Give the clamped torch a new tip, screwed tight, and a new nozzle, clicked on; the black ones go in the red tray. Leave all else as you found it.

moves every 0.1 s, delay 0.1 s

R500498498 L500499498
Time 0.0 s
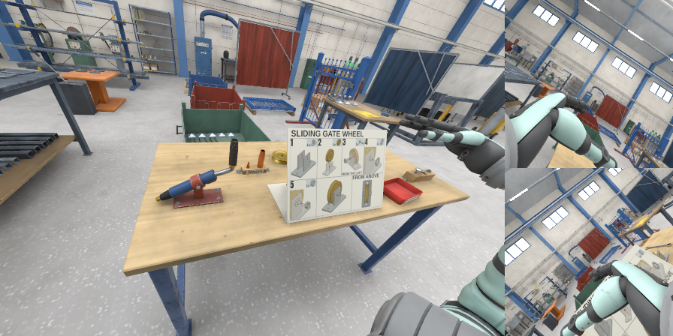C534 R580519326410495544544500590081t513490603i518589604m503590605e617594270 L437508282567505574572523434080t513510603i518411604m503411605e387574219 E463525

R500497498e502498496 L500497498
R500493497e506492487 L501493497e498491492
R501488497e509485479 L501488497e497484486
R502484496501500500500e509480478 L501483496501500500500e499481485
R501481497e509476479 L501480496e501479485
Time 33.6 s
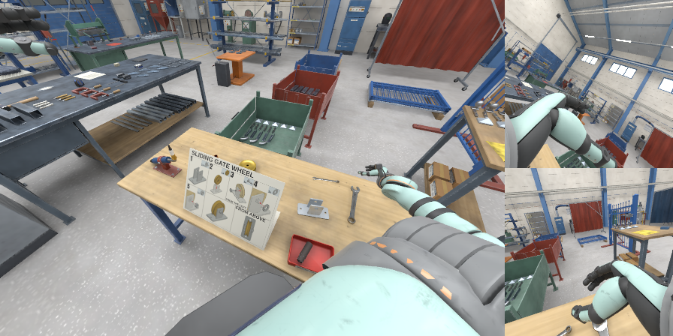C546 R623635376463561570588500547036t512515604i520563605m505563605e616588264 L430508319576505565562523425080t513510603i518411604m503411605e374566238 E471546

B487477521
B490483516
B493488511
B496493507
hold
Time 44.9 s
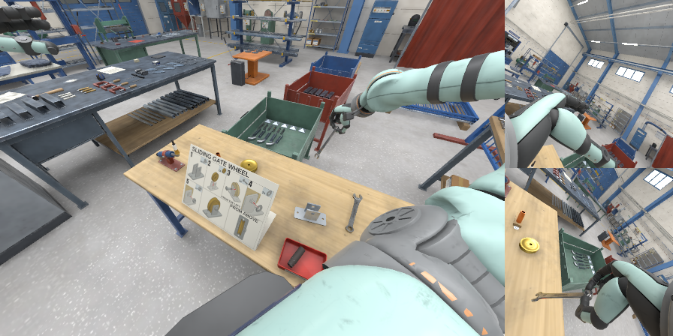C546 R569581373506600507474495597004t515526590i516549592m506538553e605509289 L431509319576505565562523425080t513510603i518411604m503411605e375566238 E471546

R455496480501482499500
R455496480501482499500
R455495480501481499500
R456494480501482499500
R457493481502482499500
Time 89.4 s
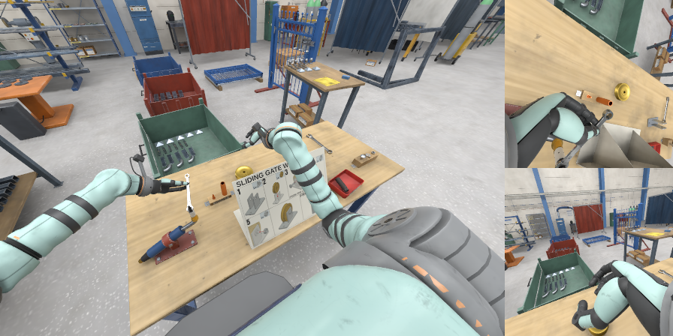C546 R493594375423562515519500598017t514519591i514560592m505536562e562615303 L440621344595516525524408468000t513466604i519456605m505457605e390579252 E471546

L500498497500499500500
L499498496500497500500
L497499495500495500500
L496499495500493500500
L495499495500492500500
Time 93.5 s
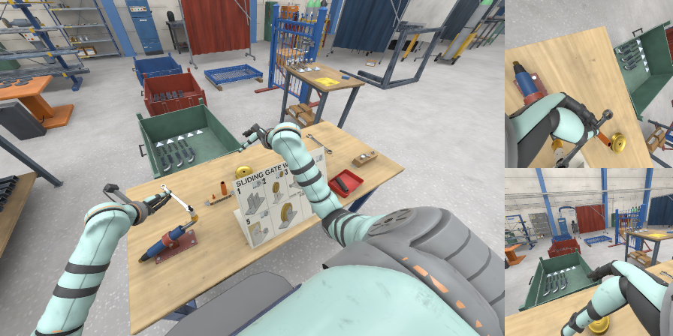C546 R491595374424563513516499599079t513493604i520582606m505587605e562615304 L427621334552517584539408494000t512466604i519456605m505457605e407615226 E471546

R483506481503487490500t500509499m500487500 L488497504e501498505
R478507477503485488500t500507499i501494499m500488500 L486492504e495495505
R474508473504482486500t500510499i501489500m501488500 L486483503t502471484m498518488
R473510471504480485500t500512500i500487500m501488500 L486472501501501501500
R472509470504480484500t500511500i500488500m500488500 L486462499501501503500
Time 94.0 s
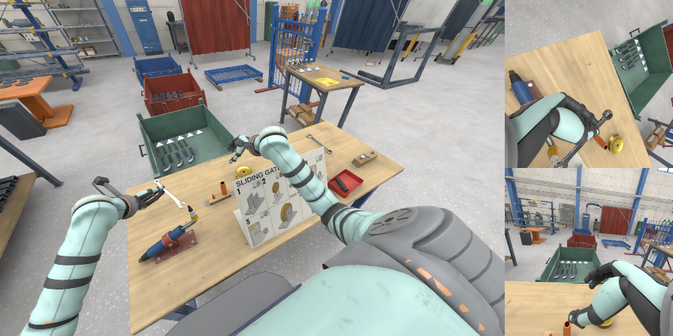C546 R480600361439579498487492599045t513509604i520568605m505566605e562613307 L420616337554517583540408493000t512466604i519456605m505457605e406613229 E471546

R472509470504480484500t500510500i500495500m500495500 L484464495503502507500
R472510470504480484500t500503500i500495500m500496500 L481470490506503512500
R472510470504480484500t500503500 L477473485509504518500
R472510470504480485500t500499500i500499500m500499500 L473474482511506521500
R471510469504480485500t500505499i500498499m500497499 L471475480512506523500
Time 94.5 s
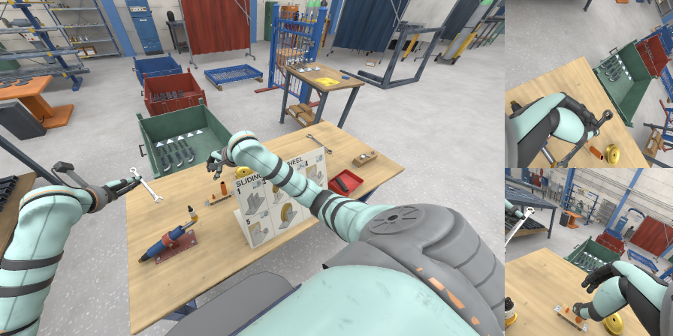C546 R465607345469594487448495585026t513519604i520558605m506557605e553608315 L409599332554521581559422481000t512466604i519456605m505457605e396607228 E471546

R471510469504481485500t500502500i500499500m500499500e467491507 L470474480513506524500
R474510471504482485500t500503500i500498500m500499500e467492505 L469474480513506524500
R476509474503483486500t501508498i499496499m500496499 L470474480512506525500
R480507478503485489500t500501500i500499500m500499500 L471474480512506524500
R484505482502488492500t500498501i500501501m500502501 L473475482511506523500
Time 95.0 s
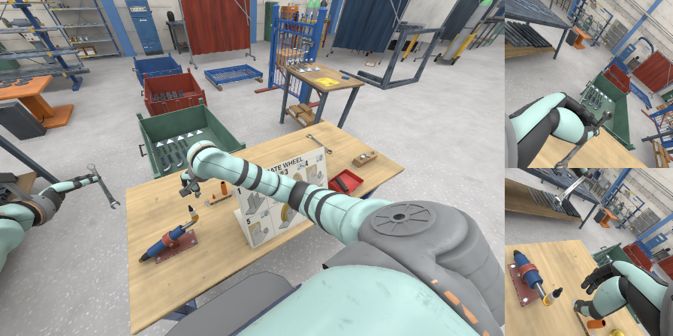C546 R451614330502599490422508562016t513525603i520554605m506554604e537602319 L392585322553527580583463458000t512466604i519456605m505457605e388602214 E471546

R489503486501492494500m500503501 L478478484510505520500
R494502491501495496500i500501500 L483482487508504516500i498513494
R498501496501497498500 L488487491506503511500
R501499498 L493491494504502507500
L497494497502501504500i498515493m498518488
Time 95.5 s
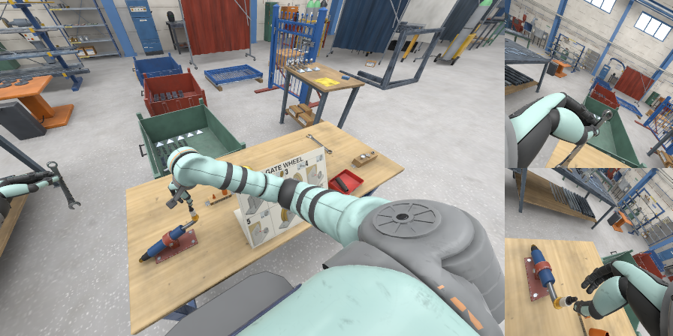C546 R446616325512599493416514553022t513522605i520556605m506557605e529600320 L381576315550531581585497448000t512466604i518456605m505457605e384597202 E471546

L500497499
hold
Li498513494
hold
Li497509496
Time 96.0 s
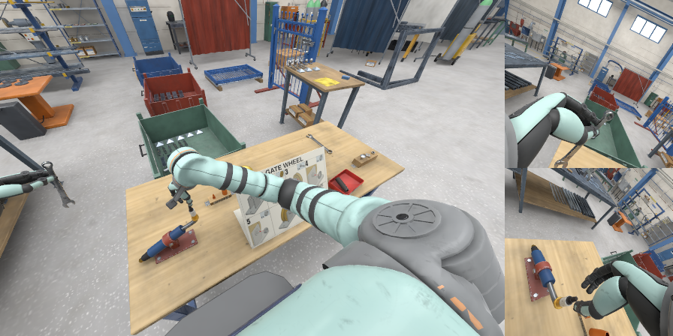C546 R446616324512599493416514553022t513521605i520556605m506557605e529600319 L380575314550531581585499448000t512467604i523458605m505457605e383596201 E471546

Li496503498m498519487
hold
Li496508497
Li496512495
R502499500 L503498500
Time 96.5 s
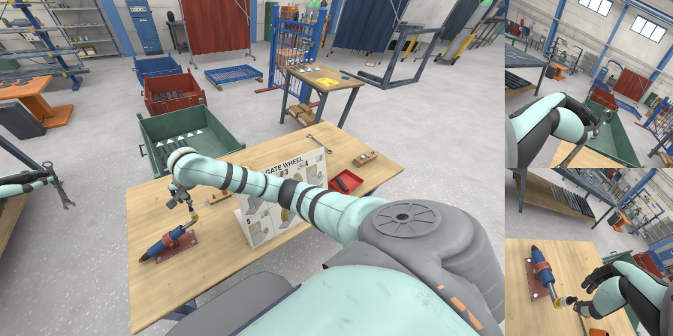C546 R446616324512599493416514553022t513521605i520556605m506557605e529600319 L380575314550531581585499448000t512466604i521455605m505457605e383596201 E471546

R503499501
L503498500
hold
hold
hold
R501502500497504496500
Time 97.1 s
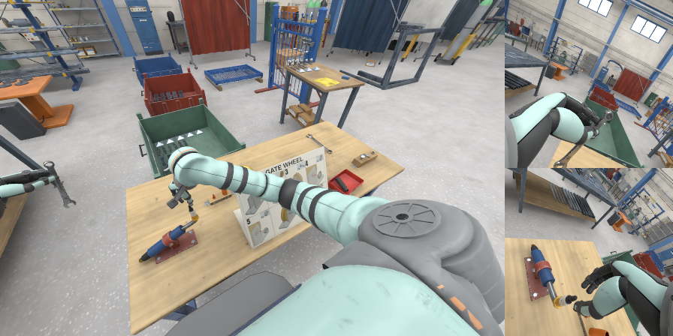C546 R447616325512599493416514553022t513521605i520556605m506557605e529600320 L381575314550531581585499448000t512466604i523456605m505456605e383596201 E471546

R501506500494510492500 Lt504472484
R500509501490516488500
R500513502488520487500
R501514501492521492500e491490503
R503513500498521497500e500494504
